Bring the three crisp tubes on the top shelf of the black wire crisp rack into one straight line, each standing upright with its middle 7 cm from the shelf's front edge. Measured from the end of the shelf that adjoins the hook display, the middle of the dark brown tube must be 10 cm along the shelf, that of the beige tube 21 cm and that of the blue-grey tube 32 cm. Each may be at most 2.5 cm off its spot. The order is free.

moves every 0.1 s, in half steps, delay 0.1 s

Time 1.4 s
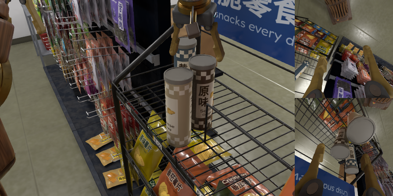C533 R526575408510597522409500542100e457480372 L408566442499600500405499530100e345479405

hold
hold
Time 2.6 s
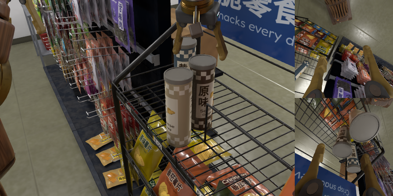C533 R527575408511597523410500543100e458481372 L408566442499600500405499530100e345479405

R506540507
R509566513
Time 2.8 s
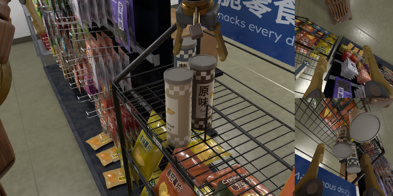C533 R527578409511597523410500543100e459482373 L408566442499600500405499530100e345479405

R512578517501500498500
R512578517
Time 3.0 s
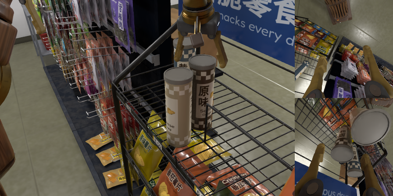C533 R529585411511597523409500542100e463485375 L408566442499600500405499530100e345479405

R509566515
R507548510e523562546
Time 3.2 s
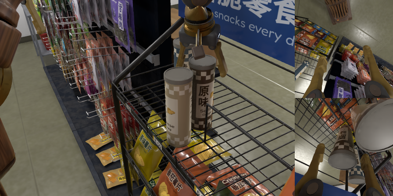C533 R530592413511597523409500543100e467489376 L408566442499600500405499530100e345479405

R504534506501500498465
R502520501
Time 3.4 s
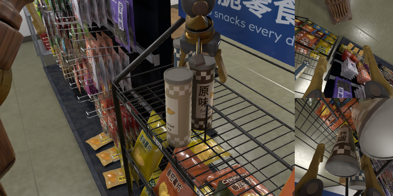C533 R530595414511597523409500542099e468491378 L408566442499600500405499530100e345479405

hold
hold
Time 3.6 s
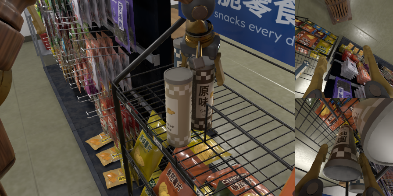C533 R530597414511597523409501542068e468492378 L408566442499600500405499530100e345479405

hold
hold
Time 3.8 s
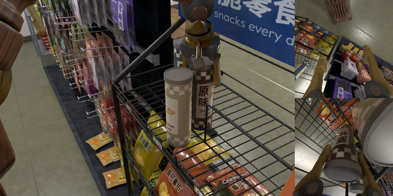C533 R530597414512597523409501542067e469492378 L408566442499600500405499530100e345479405

hold
R500498496
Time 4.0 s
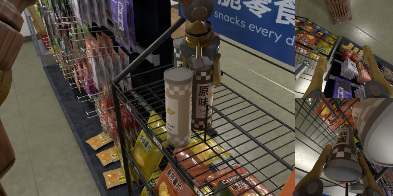C533 R530597414512597523409501542067e469492378 L408566442499600500405499530100e345479405

hold
hold
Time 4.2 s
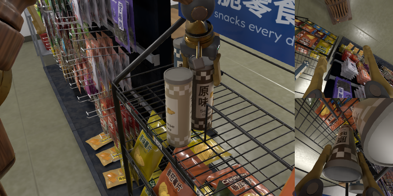C533 R530597414512597523409501542067e469492378 L408566442499600500405499530100e345479405

R496476498502498501500
R491456505502496501500
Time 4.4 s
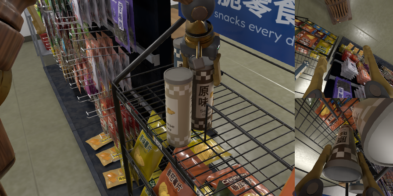C533 R530597414511597523409501542067e469492378 L408566442499600500405499530100e345479405

R470452524500492500500
R442464542500486500500
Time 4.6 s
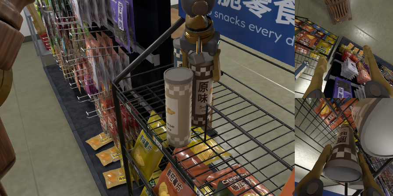C533 R529592416511597524409500540067e466490378 L408566442499600500405499530100e345479405

R411480552500480500500e440514545
R393490553500478500500
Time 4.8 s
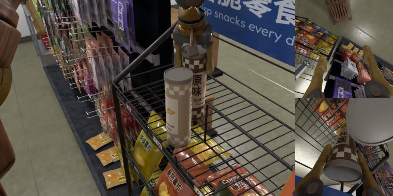C533 R524590419509597524407500537067e463489379 L408566442499600500405499530100e345479405

R386494554500476500500
R387496561500474500500
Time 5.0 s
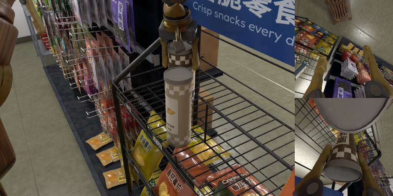C533 R515590425508597524405500530067e457487380 L408566442499600500405499530100e345479405

R395496573502474501500
R405498584502474501500e448546558
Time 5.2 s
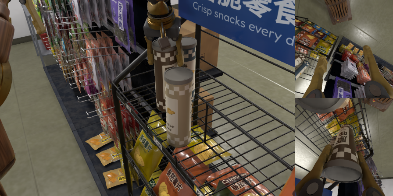C533 R505589431506597525403500523067e451486382 L408566442499600500405499530100e345479405

R417498587502476501500
R427500583500478500500
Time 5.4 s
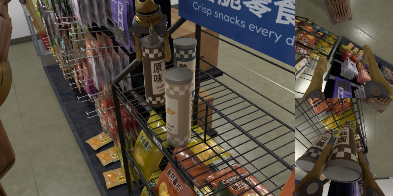C533 R495589441504597526401500513067e443488386 L408566442499600500405499530100e345479405

R444512565500484500500
R461526544502488501500
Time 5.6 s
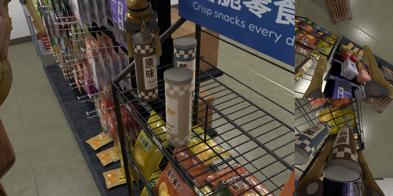C533 R491590446503597525400500509067e442489387 L408566442499600500405499530100e345479405

R479534521
R492530507
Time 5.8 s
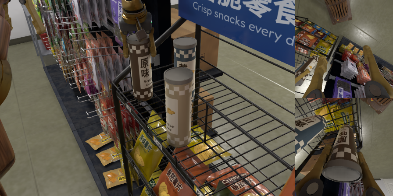C533 R488592450502597525400500505067e440492390 L408566442499600500405499530100e345479405

R498522499
R500512496
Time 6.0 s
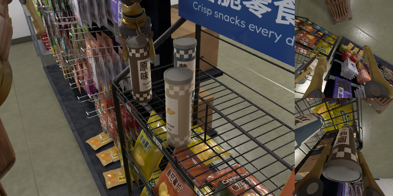C533 R487595451501597526400500505067e441494391 L408566442499600500405499530100e345479405

hold
hold
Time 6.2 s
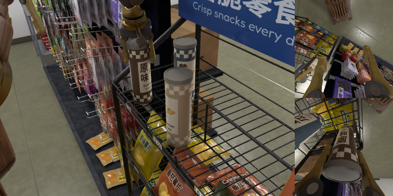C533 R487597451501597526400500505067e442494391 L408566442499600500405499530100e345479405

hold
R500500496500500500533
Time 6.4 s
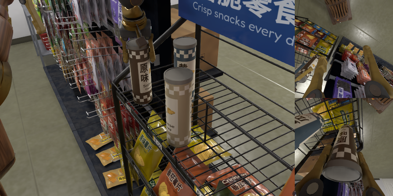C533 R487597451501597526400500505067e442494391 L408566442499600500405499530100e345479405

hold
hold
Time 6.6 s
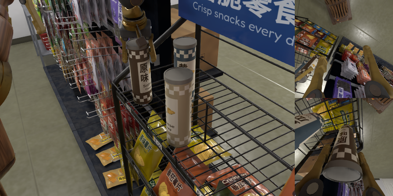C533 R487597451501597526400500505080e442494391 L408566442499600500405499530100e345479405

hold
hold
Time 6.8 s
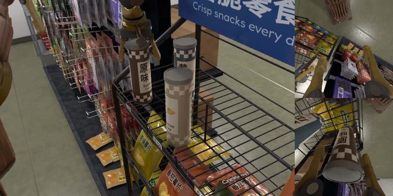C533 R487597451501597526400500504100e442495392 L408566442499600500405499530100e345479405

hold
R500484491
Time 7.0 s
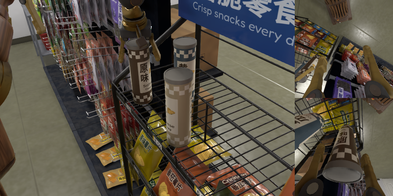C533 R487597451501597526400500504100e442495392 L408566442499600500405499530100e345479405

R498458484
R498426475e483494499
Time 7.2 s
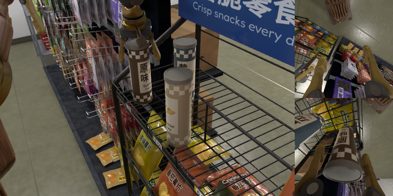C533 R487596451501597526400500504100e442494391 L408566442499600500405499530100e345479405

R500396467500504500500
R504392451503508499500
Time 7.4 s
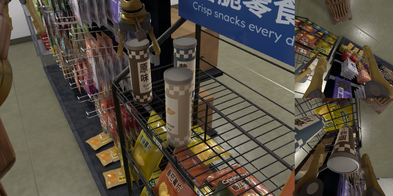C533 R487586448502597526400500505100e438489387 L408566442499600500405499530100e345478405

R514410434503514499500
R529442412504522500500
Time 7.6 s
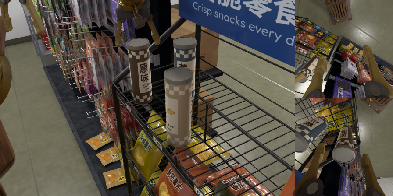C533 R487579445503596527400501507100e436486385 L408566442499600500405499530100e345478405

R542470392504528500500e512482479
R551490378504534500500
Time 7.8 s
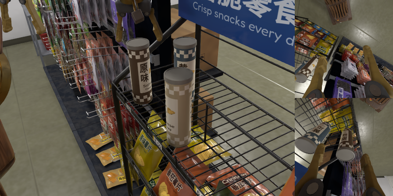C533 R490575438505596528401501514100e435481380 L408566442499600500405499530100e345479405

R553498373505536498500
R552500370505536498500
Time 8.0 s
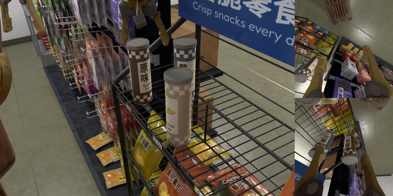C533 R494574427508596529403500524100e435477375 L408566442499600500405499530100e345479405

R555502369505536498500
R553502373505534498500e540494481
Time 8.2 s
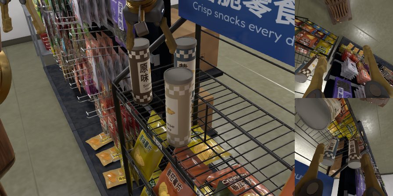C533 R499574416511595530406500535100e438474370 L408566442499600500405499530100e345479405

R550502380503530497500
R543500396503526499500
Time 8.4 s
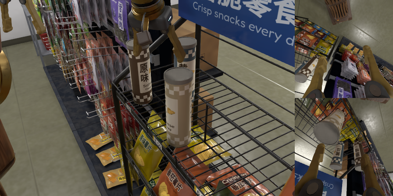C533 R504575403515594530411500546100e443470361 L408566442499600500405499530100e345479405

R533500416501520498500
R525498441
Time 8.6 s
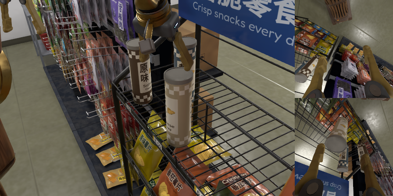C533 R507575397517594530414499551100e444469359 L408566442499600500405499530100e345479405

R513498466
hold
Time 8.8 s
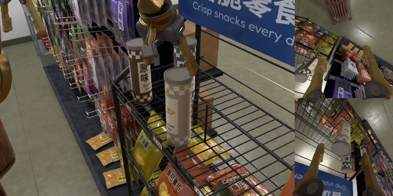C533 R509575392518594529415500553100e447468355 L408566442499600500405499530100e345479405

L497498497
hold
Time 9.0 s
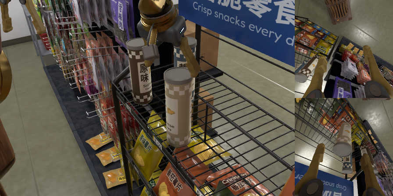C533 R509575391518594529415500553100e447468355 L408566442499600500405499530100e345479405

R500498496500502500500
hold
